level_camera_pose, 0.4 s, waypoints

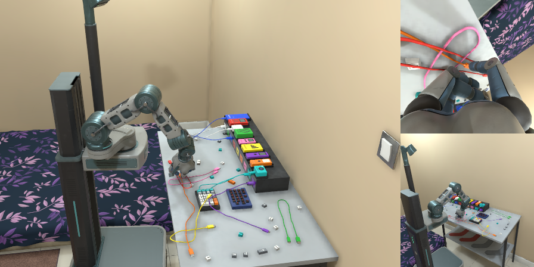R -74 1087 1677, -11 85 52, -18 -53 83, 0, tips 0 21 128, 18 0 157, 0 -19 96, -18 0 158. Base. Camera 1115, 1 46 89, 100 -2 0
R482772669489585552482447583000t500500500i500500500m500500500r500500500 B500500500

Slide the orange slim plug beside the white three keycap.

R482771670489585552483447583000t500506493i498500501m500495502r502500500
